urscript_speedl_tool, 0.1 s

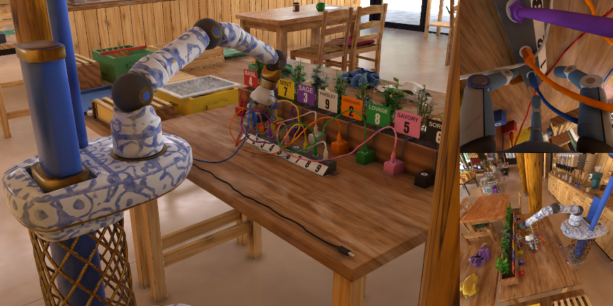R 63 625 1802, -34 94 3, -94 -34 7, 66, tips 0 -41 147, 36 21 146, -36 20 147. Base. Camera 1505, -2 38 93, 100 4 0

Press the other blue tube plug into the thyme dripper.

speedl(in_tool([0.003, 0.012, -0.111, 0.19, 0.03, 0.01]), a=5)
rq_move(137)
set_thumb([0.000, 0.000, 0.000])
set_index([0.000, 0.000, 0.000])
set_middle([0.000, 0.000, 0.000])
set_base([0.000, 0.000, 0.00])
